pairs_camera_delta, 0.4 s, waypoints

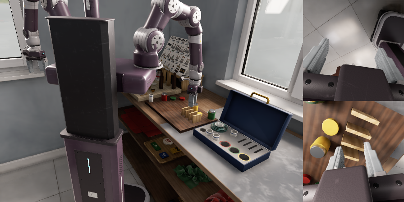R 242 14 1240, -2 91 41, -49 35 -80, 41. L -673 -178 1251, -3 91 42, 97 12 -19, 94. Base. Camera 645, 3 -91 -42

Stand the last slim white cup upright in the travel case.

R: position x=-72 y=-36 z=+73 rotation rx=+0.5 ry=-0.6 rz=+0.1 | L: position x=+0 y=+0 z=+0 rotation rx=+0.1 ry=+0.0 rz=-0.1 | base forward=+0 left=+0 turn_left=+0.0
